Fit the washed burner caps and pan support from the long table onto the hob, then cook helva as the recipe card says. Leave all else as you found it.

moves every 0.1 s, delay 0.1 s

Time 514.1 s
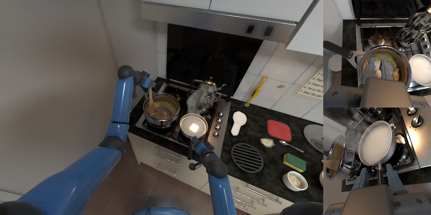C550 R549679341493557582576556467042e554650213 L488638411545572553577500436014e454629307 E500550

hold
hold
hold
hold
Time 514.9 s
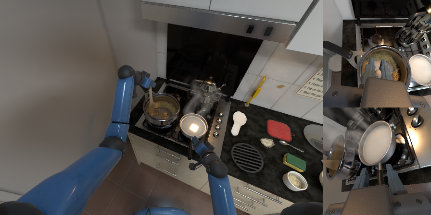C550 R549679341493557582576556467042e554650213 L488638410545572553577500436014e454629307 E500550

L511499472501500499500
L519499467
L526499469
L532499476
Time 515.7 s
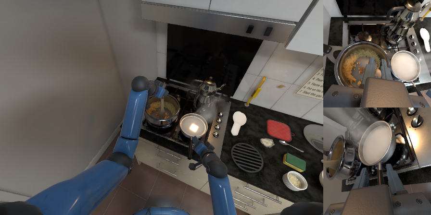C550 R549679341493557582576556467042e554650213 L510638393545571554577500436014e463637295 E500550

L527499512
L520499520
L512499525
L504499530
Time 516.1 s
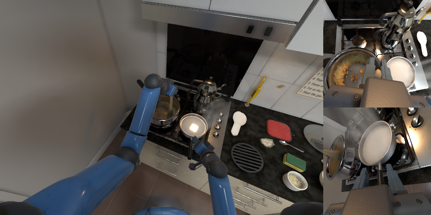C550 R549679341493557582576556467042e554650213 L520638399545571554576500436014e468630302 E500550

L495500533
L486500533
L479499531
L472499528
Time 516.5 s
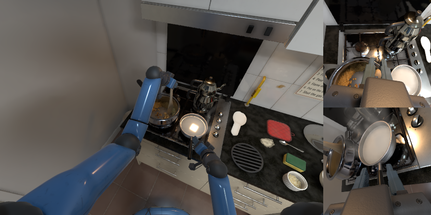C550 R549679341493557582576556467042e554650213 L517638413545571554576500436014e467621311 E500550

L468499523
L466499516
L465500509
L467499500
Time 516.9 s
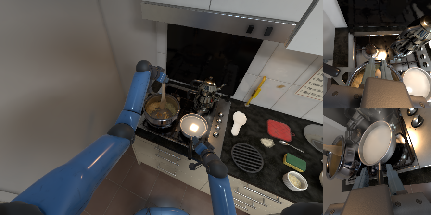C550 R549679341493557582576556467042e554650213 L504638422545571554576500436014e460618315 E500550

L471499492
L478499485
L484500479
L492500475
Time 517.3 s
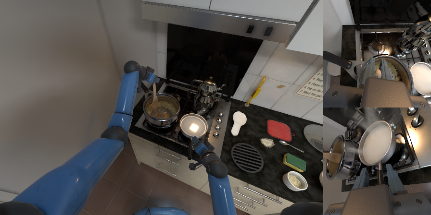C550 R550679341493557582576556467042e554650213 L492638418545571554577500436014e455625311 E500550

L500500473
L509500472
L516500474
L521500478
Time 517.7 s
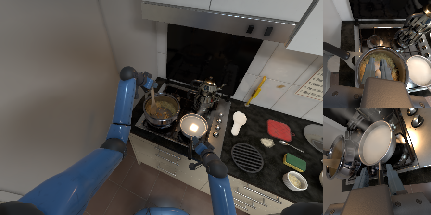C550 R550679341493557582576556467042e554650213 L493638406545571554577500436014e456632303 E500550

L523500483
L523500489
L522500495
L519500501
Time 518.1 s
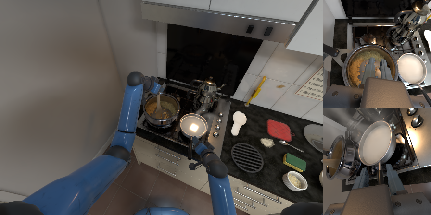C550 R549679341493557582576556467042e554650213 L503638400545571554577500436014e460634300 E500550

L516499506
L511499508
L507500510
L504499511
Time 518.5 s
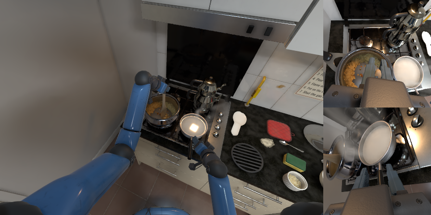C550 R549679341493557582576556467042e554650213 L509638402545571554577500436014e463631302 E500550

L501499510
L499499510
L498500510
L497499511
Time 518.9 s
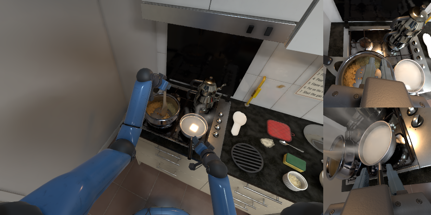C550 R549679341493557582576556467042e554650213 L510638407545571554576500436014e463628305 E500550

L495499511
L493500512
L490500513
L486499512
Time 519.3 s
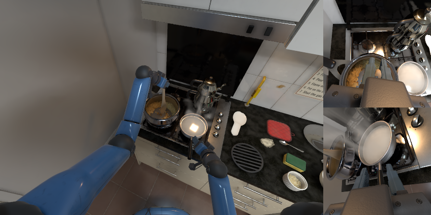C550 R549679341493557582576556467042e554650213 L507638413545571554577500436014e462625309 E500550

L483499510
L480499507
L479500503
L479500497
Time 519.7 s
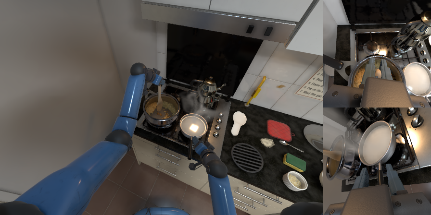C550 R549679341493557582576556467042e554650213 L499638416545571554577500436014e458624311 E500550

L481499491
L485499485
L491500479
L498500474
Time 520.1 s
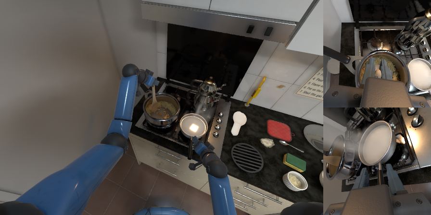C550 R549679341493557582576556467042e554650213 L492638412545571554577500436014e455629306 E500550

L506499472
L515500471
L522500472
L528500477
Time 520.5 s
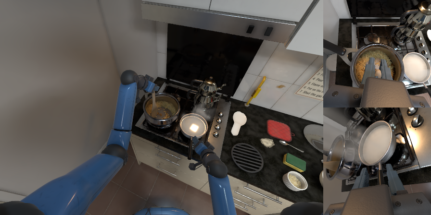C550 R550679341493557582576556467042e554650213 L496638400545571554577500436014e457636298 E500550

L532500482
L534500489
L534500496
L531500504
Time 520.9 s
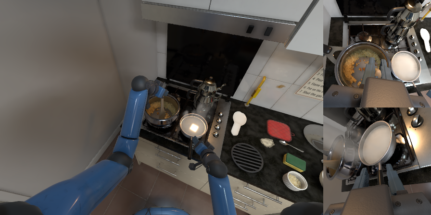C550 R549679341493557582576556467042e554650213 L510638393545571554577500436014e463637296 E500550

L526499512
L520499519
L513499525
L504499530
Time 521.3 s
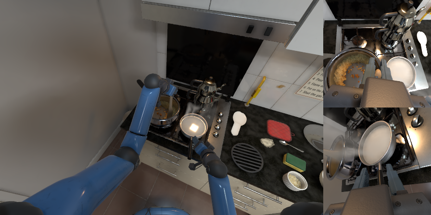C550 R549679341493557582576556467042e554650213 L520638399545571554576500436014e468630302 E500550

L495499533
L486499533
L480499531
L473499528
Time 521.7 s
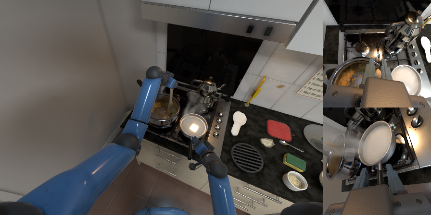C550 R549679341493557582576556467042e554650213 L517638413545571554576500436014e467621311 E500550

L468499524
L465499517
L464499510
L466499502
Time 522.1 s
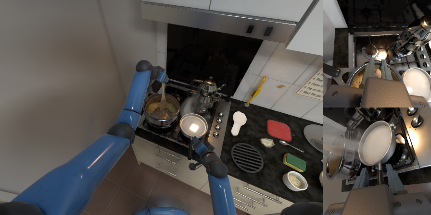C550 R549679341493557582576556467042e554650213 L503638423545571554576500436014e460618316 E500550

L468500494
L474500486
L480500479
L487500474
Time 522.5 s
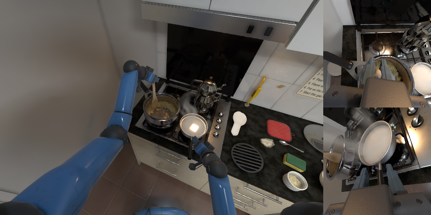C550 R549679341493557582576556467042e554650213 L491638419545571554577500436014e454624311 E500550

L494500472
L499500482
L501500494
hold
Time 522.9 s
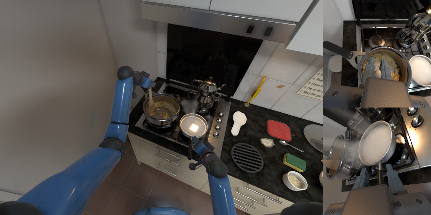C550 R549679341493557582576556467042e554650214 L488638410545571554577500436014e453630306 E500550

hold
hold
hold
L500499499
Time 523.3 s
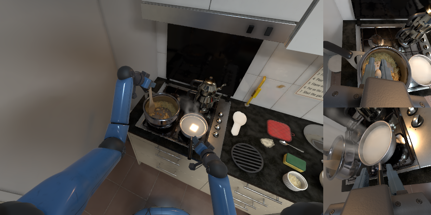C550 R549679341493557582576556467042e554650213 L488638410545571554577500436014e453629306 E500550

hold
hold
hold
hold
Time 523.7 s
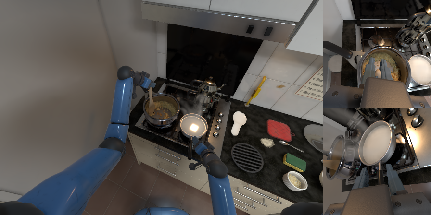C550 R549679341493557582576556467042e554650213 L488638410545571554577500436014e453630306 E500550

hold
L506499485
L513499471
L520500467
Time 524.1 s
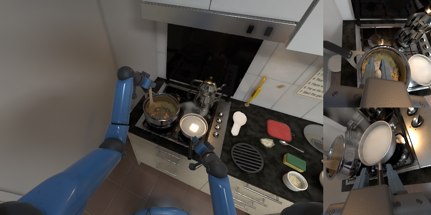C550 R550679341493557582576556467042e554650213 L490638406545571554577500436014e455633302 E500550

L526499470
L532500476
L535500483
L535500491
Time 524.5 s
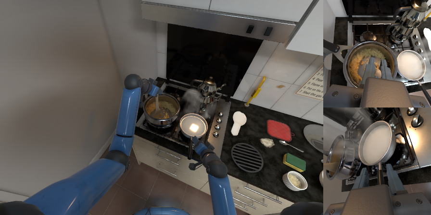C550 R549679341493557582576556467042e554650214 L502638394545571554577500436014e460637296 E500550

L534500498
L531500505
L527499512
L520499520
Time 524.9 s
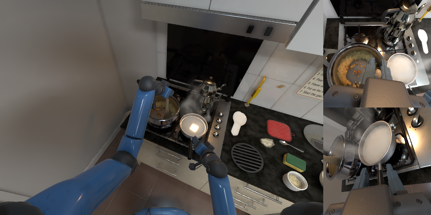C550 R549679341493557582576556467042e554650213 L516638394545571554577500436014e466634298 E500550

L512499526
L503500530
L495500532
L486499533
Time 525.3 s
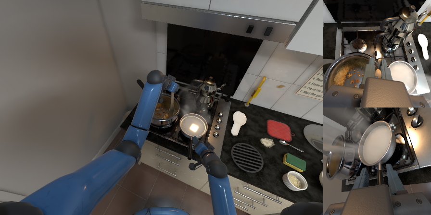C550 R549679341493557582576556467042e554650213 L521638406545571554576500436014e468626306 E500550

L479499531
L473499528
L469499523
L466499516
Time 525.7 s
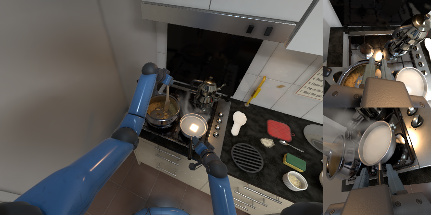C550 R549679341493557582576556467042e554650213 L511638419546571554576500435014e464618314 E500550

L465499509
L467499500
L471500492
L477500485
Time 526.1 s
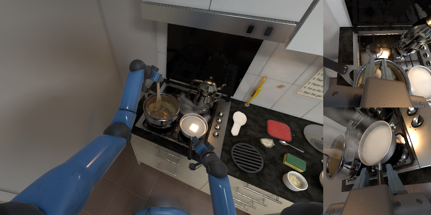C550 R549679341493557582576556467042e554650213 L497638422545571554576500436014e457620314 E500550

L484499479
L492500475
L500500472
L509500472
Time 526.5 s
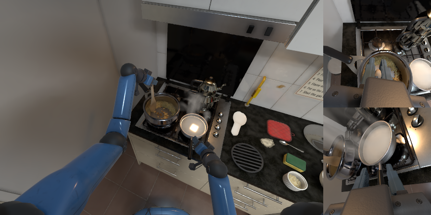C550 R550679341493557582576556467042e554650213 L491638412545571554577500436014e455629307 E500550

L516500474
L521500478
L523500483
L523500490
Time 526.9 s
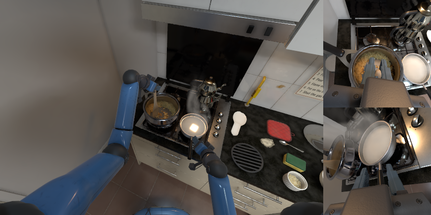C550 R549679341493557582576556467042e554650213 L498638402545571554577500436014e458634300 E500550

L522500495
L520499501
L516499505
L511499508
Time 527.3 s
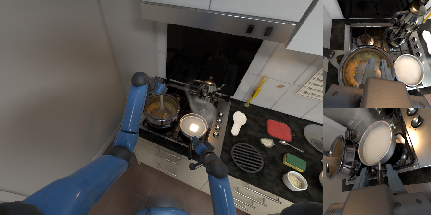C550 R549679341493557582576556467042e554650213 L507638400545571554576500436014e462633301 E500550

L507500510
L503499511
L501500511
L499499510
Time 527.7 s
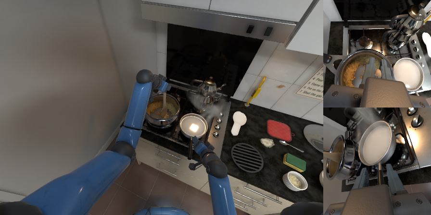C550 R549679341493557582576556467042e554650213 L510638405545571554577500436014e463630304 E500550

L498500510
L497499511
L495499511
L493500511
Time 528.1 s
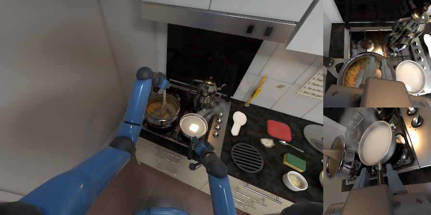C550 R549679341493557582576556467042e554650213 L509638410545571554576500436014e463627307 E500550

L490500512
L487499512
L483499511
L480499508
